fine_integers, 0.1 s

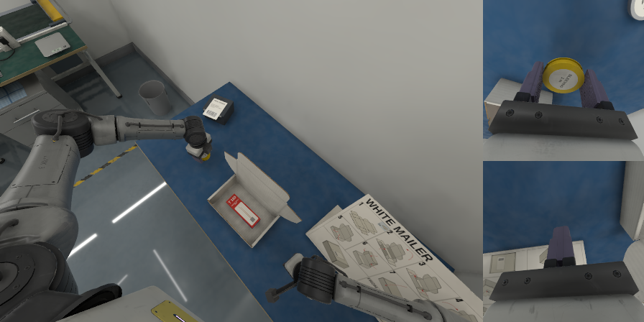R 244 -142 147, 0 0 -100, 41 91 0, 0. L 463 354 100, 0 0 -100, 100 1 0, 57. Base. Camera 213 30 820, 37 21 -90, 48 -88 0
24445,-14168,14662,-6616,-30669,-36,0,46268,35379,10040,-22034,-22351,-51,5703,0,0,0

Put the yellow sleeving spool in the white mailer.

24470,-14160,14674,-6618,-30678,-32,0,41989,32785,11240,-22517,-21865,-52,5417,-8,-5,-1
